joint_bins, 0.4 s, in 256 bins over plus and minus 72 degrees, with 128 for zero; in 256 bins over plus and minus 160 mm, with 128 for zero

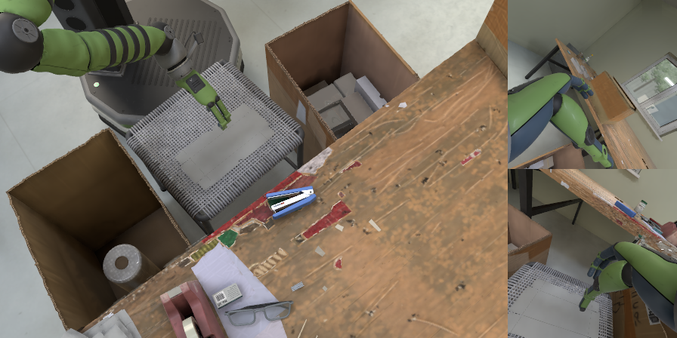R joints 86 61 35 140 4 -70 -48, 371 -477 650, 13 -4 -99, 71 -69 12, 50, tips 15 9 146, 23 73 143, 6 73 143. L joints 9 47 -1 118 -42 -64 80, 690 94 952, 36 -93 -9, -93 -36 0, 118, tips 15 27 141, 23 -110 144, 6 -110 144. Torso joints 450. Camera 657 -1121 1787, -13 40 -91, 99 14 -8

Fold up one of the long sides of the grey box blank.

126 163 102 113 82 91 128 106 128 128 128 128 128 128 128 128 128 128 128 128 128 128 128 128 255 128 128 128 128 128 128 128 128 128 129
